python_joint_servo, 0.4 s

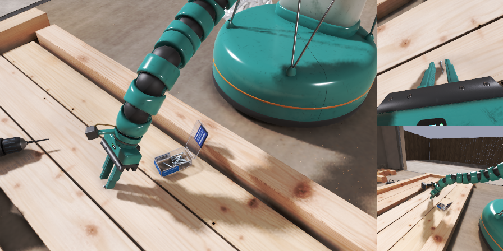R joints -55 11 24 9 21 -19 -143, 754 -69 65, 51 -11 -85, -21 -98 0, 25. Torso joints 72. Camera 975 429 749, -52 -49 -70, -69 73 -1
arm.servo_j([-0.966, 0.185, 0.421, 0.161, 0.367, -0.323, -2.490])
arm.gripper.move(0.025)
torso.move(0.072)

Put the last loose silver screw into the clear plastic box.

arm.servo_j([-0.990, 0.185, 0.424, 0.153, 0.351, -0.316, -2.459])
arm.gripper.move(0.022)
